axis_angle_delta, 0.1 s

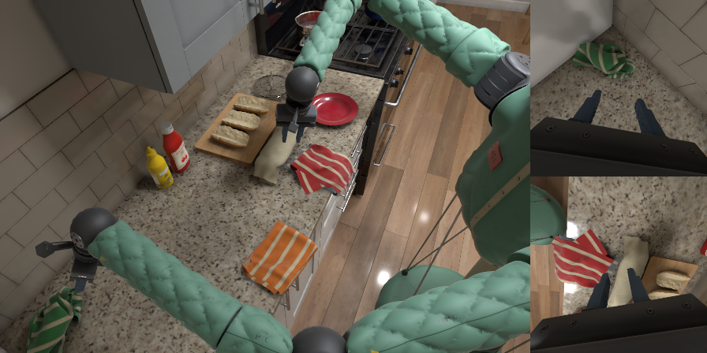R 656 -209 633, 16 -8 -98, 98 11 15, 32. L 1148 241 618, 52 10 -85, 18 -98 -1, 60. Base. Camera 619 555 1366, 11 -64 -76, -99 -7 -8

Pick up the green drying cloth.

right position: 0.0 0.0 0.0
left position: 0.0 0.0 0.0
base: 1.8 -0.4 0.0
